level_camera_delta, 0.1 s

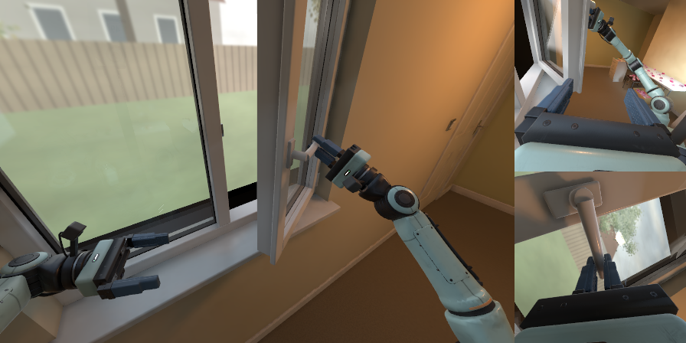R 154 195 471, -68 -37 64, 33 -92 -19, 17. L -211 368 257, 98 7 21, 21 -1 -98, 94. Camera 1643, 0 51 86, 100 0 0

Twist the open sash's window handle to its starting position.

R512504495492498505484 L500500500
